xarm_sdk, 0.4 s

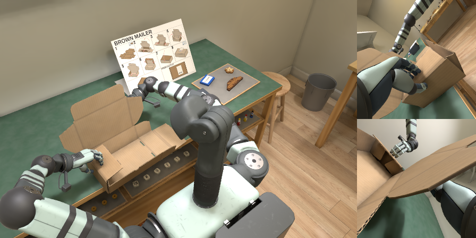R 624 -34 892, 0 52 -85, -2 85 52, 24, tips 45 88 63, 22 120 82, 4 129 86, -15 121 81. L 462 159 888, 4 -35 -94, -10 93 -35, 31, tips 12 -18 104, 18 -60 105, 4 -64 106, -10 -62 102. Base. Camera -223 311 1753, 57 -44 -70, -61 -79 1
right.set_servo_cartesian([623.5, -33.9, 892.3, 148.7, 0.4, -179.2])
right.set_gripper_position(257)
right.move_thumb(45.3, 87.6, 62.8)
right.move_index(22.1, 120.3, 81.6)
right.move_middle(3.7, 128.9, 85.8)
right.move_ring(-15.0, 121.4, 81.4)
left.set_servo_cartesian([462.2, 159.2, 887.6, -159.4, 0.1, -174.1])
left.set_gripper_position(324)
left.move_thumb(12.2, -18.4, 104.3)
left.move_index(17.8, -59.8, 105.4)
left.move_middle(3.9, -63.5, 106.0)
left.move_ring(-10.3, -61.6, 102.5)
base.move(0.0, 0.0, 0.0)

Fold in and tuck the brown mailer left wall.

right.set_servo_cartesian([597.5, -41.2, 909.6, 154.5, 0.1, -175.6])
right.set_gripper_position(261)
right.move_thumb(47.9, 86.8, 61.7)
right.move_index(22.1, 120.4, 81.4)
right.move_middle(3.8, 129.0, 85.6)
right.move_ring(-14.9, 121.5, 81.4)
left.set_servo_cartesian([461.7, 159.8, 881.8, -160.2, -0.5, -174.0])
left.set_gripper_position(317)
left.move_thumb(12.2, -18.3, 104.3)
left.move_index(17.8, -60.1, 105.4)
left.move_middle(3.0, -61.2, 106.7)
left.move_ring(-10.3, -61.0, 102.4)
